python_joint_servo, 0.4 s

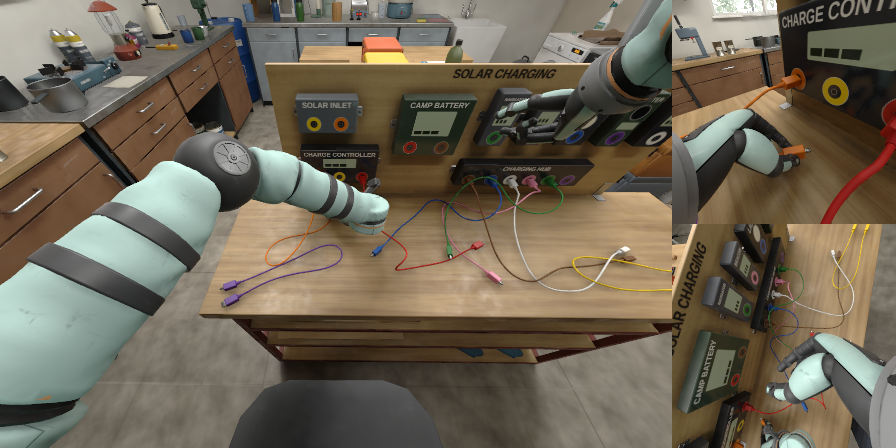R joints 85 92 -46 120 120 -100 -154, 499 -275 332, 71 54 -45, 0 -64 -77, 11, tips 13 23 104, 13 56 106, 5 36 62. L joints 109 8 -119 71 -138 91 -23, 598 -4 31, 60 -16 -79, -25 -97 0, 1, tips 13 -28 104, 14 -47 105, 6 -36 58. Torso joints 242. Base. Head 0 42. Camera 143 -2 503, 64 0 -76, 0 -100 0
right.servo_j([1.483, 1.602, -0.802, 2.097, 2.099, -1.741, -2.693])
right.gripper.move(0.011)
right.move_thumb(0.013, 0.023, 0.104)
right.move_index(0.013, 0.056, 0.106)
right.move_middle(0.005, 0.036, 0.062)
left.servo_j([1.900, 0.143, -2.078, 1.239, -2.406, 1.586, -0.395])
left.gripper.move(0.001)
left.move_thumb(0.013, -0.028, 0.104)
left.move_index(0.014, -0.047, 0.105)
left.move_middle(0.006, -0.036, 0.058)
torso.move(0.242)
base.move(0.000, 0.000, 0.000)
head.move(0.001, 0.741)

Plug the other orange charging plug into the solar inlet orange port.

right.servo_j([1.483, 1.601, -0.803, 2.096, 2.099, -1.742, -2.693])
right.move_index(0.013, 0.056, 0.105)
left.servo_j([2.102, 0.268, -2.031, 1.563, -2.353, 1.695, -0.343])
left.gripper.move(0.000)
left.move_thumb(0.016, -0.053, 0.092)
left.move_index(0.019, -0.023, 0.093)
left.move_middle(0.006, -0.036, 0.054)
